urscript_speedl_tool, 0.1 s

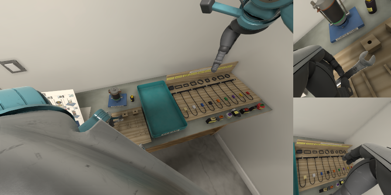R 225 204 310, 0 100 0, 55 0 84, 96, tips 15 -12 123, 21 106 124, 4 106 125. L -231 714 325, 11 98 -17, 43 -20 -88, 2, tips 19 -34 107, 19 -56 108, 6 -45 63. Base. Camera 781, 0 79 61, 100 0 0

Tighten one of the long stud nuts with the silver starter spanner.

speedl(in_tool([0.000, 0.000, 0.000, 0.00, 0.00, 0.00]), a=5) # right
rq_move(0) # right
set_thumb([0.000, 0.000, 0.000]) # right
set_index([0.000, 0.000, 0.000]) # right
set_middle([0.000, 0.000, 0.000]) # right
speedl(in_tool([0.007, 0.075, 0.109, 0.16, -0.13, 0.44]), a=5) # left
rq_move(255) # left
set_thumb([0.000, 0.000, 0.000]) # left
set_index([0.000, 0.000, 0.000]) # left
set_middle([0.000, 0.000, 0.000]) # left
set_base([0.000, 0.000, 0.00])
